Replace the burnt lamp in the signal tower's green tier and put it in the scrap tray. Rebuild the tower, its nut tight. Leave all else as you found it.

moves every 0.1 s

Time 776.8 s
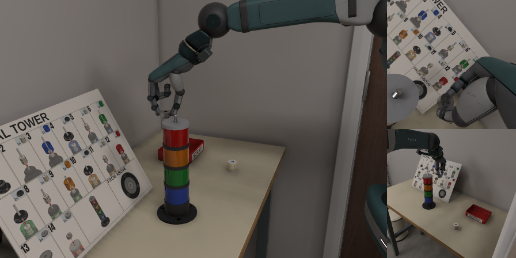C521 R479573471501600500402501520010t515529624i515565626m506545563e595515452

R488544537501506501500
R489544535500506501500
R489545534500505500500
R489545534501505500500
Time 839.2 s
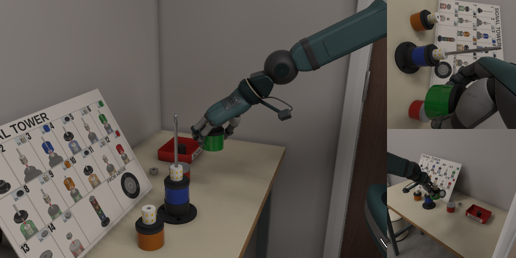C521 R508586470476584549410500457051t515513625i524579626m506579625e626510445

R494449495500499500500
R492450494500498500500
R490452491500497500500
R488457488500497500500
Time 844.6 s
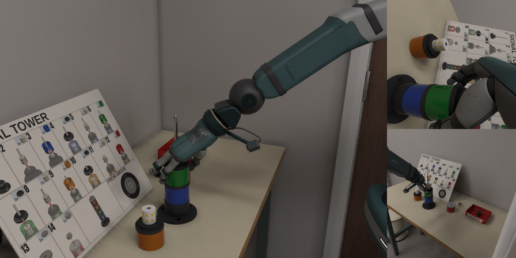C521 R487602450468584544419500442072t515503625i524590626m506590626e602513446

R501498499m500501500
R503491496500499500500
R506483491500498500500
R509476484500497500500
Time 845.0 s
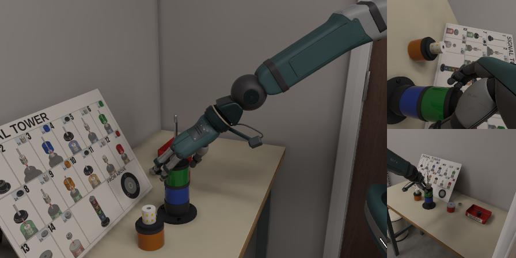C521 R488598448467584544419500441072t515503625i524590626m506591626e605512445

R508474478500495500500
R501482471500494500500
R493494464500493499500
R487510458500492499500
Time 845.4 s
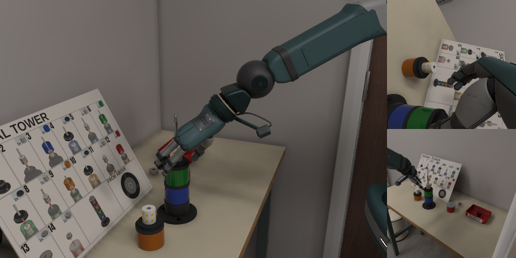C521 R489591436464584541425500434072t515503625i524590626m506591626e608511444

R484522456500492500500
R484533459500493501500
R487540465500494500500
R491536474500496500500
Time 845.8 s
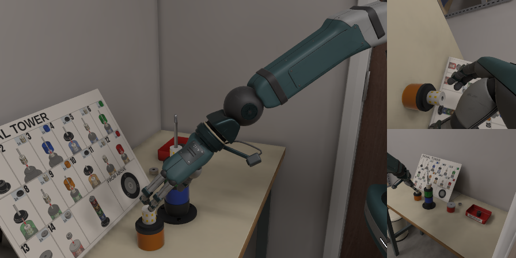C521 R482604420460584537432501426072t515503625i524590626m506591626e596515440

R495527482499497501500
R498515491
hold
hold
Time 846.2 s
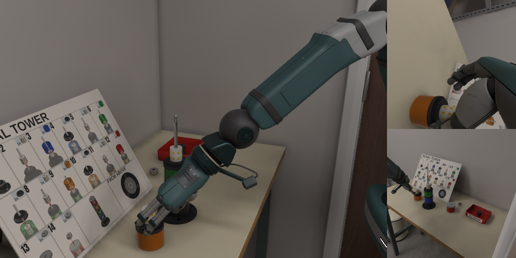C521 R481611416459584536434500425072t515503625i524590626m506591626e591517438

hold
R496507502500500500500
R492515506500501500500
R489522510500502500500
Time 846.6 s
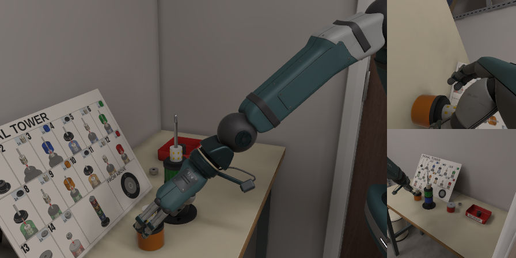C521 R479614417459584536434500425072t515503625i524590626m506591626e589518437

R489523511500503500500
R490522510
R492518508500502500500
R495510505
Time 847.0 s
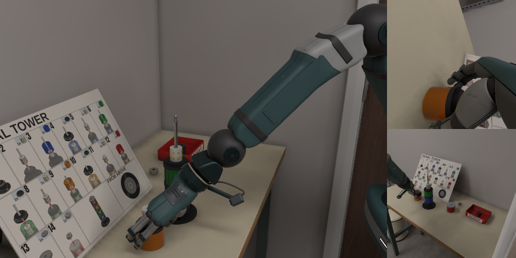C521 R475623421461584537431500428072t515503625i524590626m506591626e581522437

hold
R500501501
hold
hold
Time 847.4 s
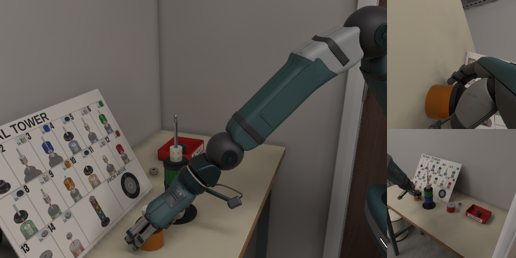C521 R474624421461584538431500428072t515503625i524590626m506591626e580523437

hold
Rt501504500i500496500m500495500
hold
Ri500496500m500495500
Rt500504500i500496500m500495500
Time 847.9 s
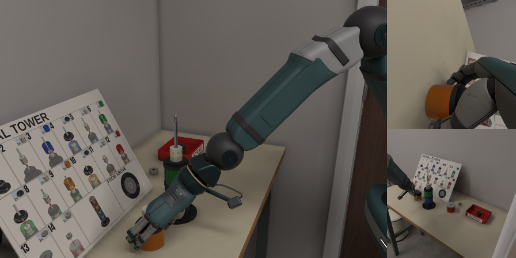C521 R474624421461584538431500428064t515507625i524586626m506586626e580523437

Ri500496500m500495500
Rt500504500i500496500m500495500
Rt500504500i500495500m500494500
Rt500504500i500495500m500494500
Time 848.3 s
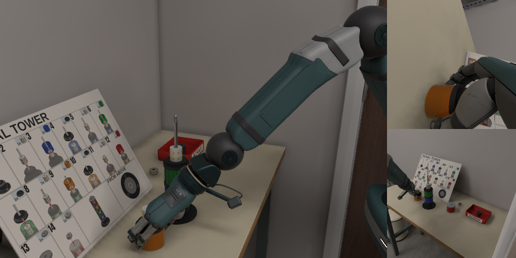C521 R474624421461584538431500428055t515510625i524581626m506580626e580523437

Rt500499500i500495500m500500499
Rt500502500i500499500m500498499
Rt500509499i499497499m500495498
Rt501516498i499495499m500492498
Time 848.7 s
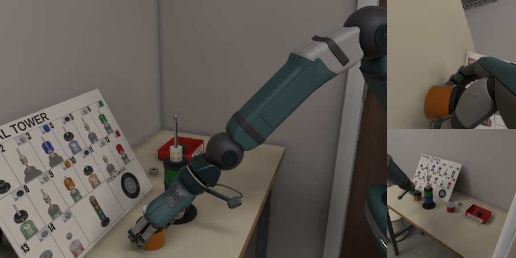C521 R474624421461584538431500428053t515510625i524579626m506578625e580523437

Rt501517498i499493499m500492498
Rt501517498i499492499m500491498
Ri499491499
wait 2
R500493500
R500485500
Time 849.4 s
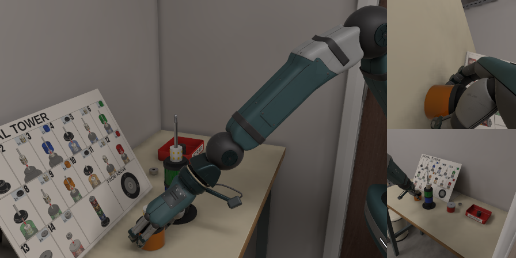C521 R474624421461584538431500428051t516512624i524579625m506578625e581523437

R501475502
R502469505500501500500
R504464508
R505460510500502500500
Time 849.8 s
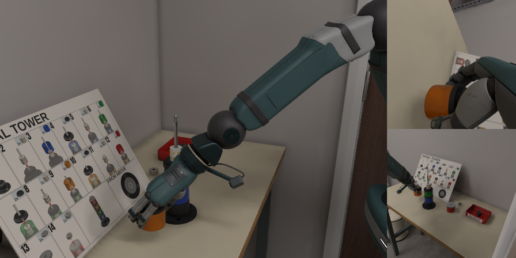C521 R475611423461584538430500428051t516512624i524578625m506578625e588519439

R505457512500502500500
R505455513500502500500
R506454514500502499500
R506453515500503499500
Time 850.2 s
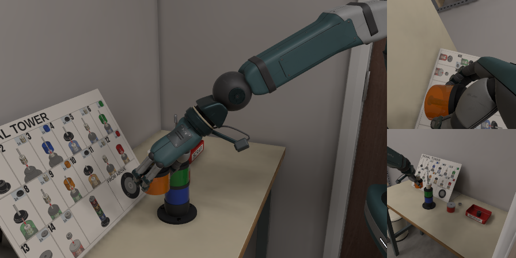C521 R478592428462584539428500431051t516512624i524578625m506578625e598514442

R506453516500503500500
R506453516500503500500
R506453516500503500500
R506454517500503500500
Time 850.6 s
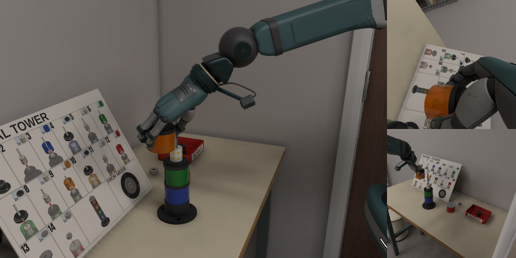C521 R480572434464584541425500434051t516512624i524578625m506578625e606512444

R507457518500503500500
R508461519500503500500t499517498m500491499
R507470519500503500500
R506481518500503500500
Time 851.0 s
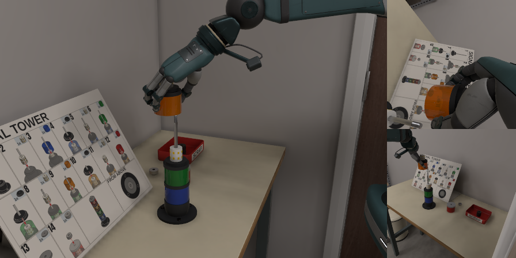C521 R484556442466584542422500437051t515512624i524578625m506578626e611511445

R505494516500503500500
R506505515500503500500
R506517514500503500500
R505524513500503500500
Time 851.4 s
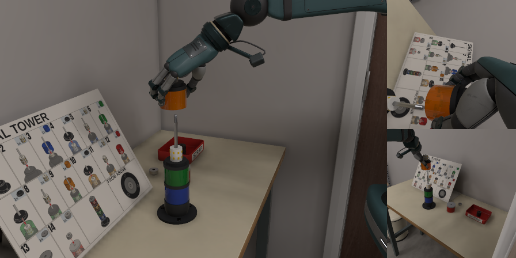C521 R486558448467584544419500441051t514512624i524578625m506578626e613510445

R503526509
R502525504
R501521501t502517498i499492499
R500516501
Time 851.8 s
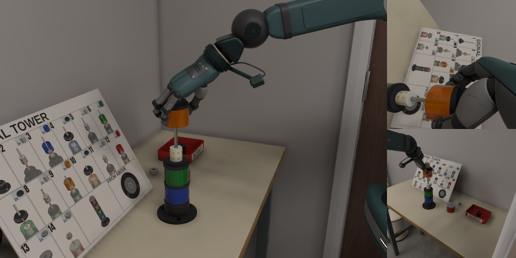C521 R487568450468584544419500442051t514512624i524578625m506578626e613510446

R500509501
hold
R500500500
hold
hold
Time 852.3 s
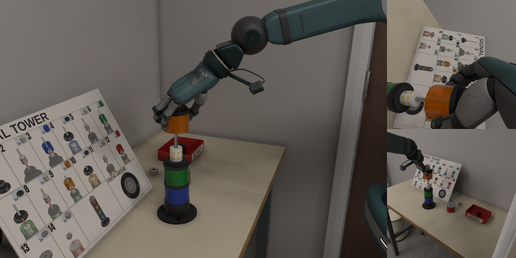C521 R487571450468584544419500442051t515512624i524578625m506578626e613511446

R500502499
R500504499
R500506500
R500505500
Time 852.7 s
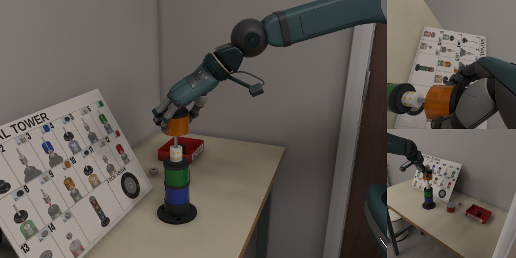C521 R487572450468584544419500442051t515512624i524578625m506578626e612511446

hold
R501501500
hold
hold
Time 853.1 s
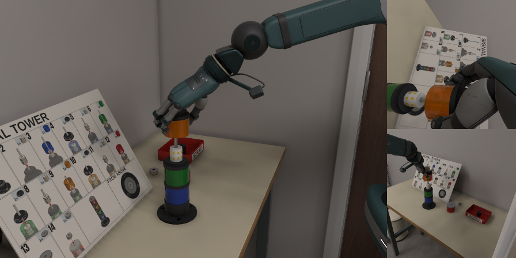C521 R487573450468584544419500442051t515512624i524578625m506578626e613511446

R500503500
R500506500
R500509500
R500510500
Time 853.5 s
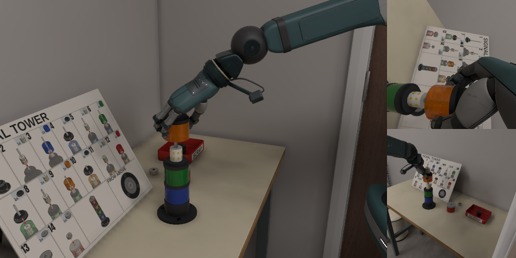C521 R487576450468584544419500442051t515512624i524578625m506578626e612511446

R500514500
R499519500
R499522500
R499522500
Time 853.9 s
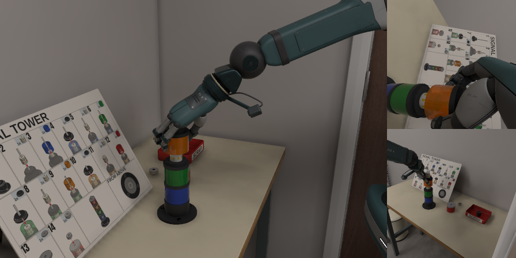C521 R487584450468584544419500442051t515512624i524578625m506578626e610511446

R499519500
R500514500
R500509500
R500506499
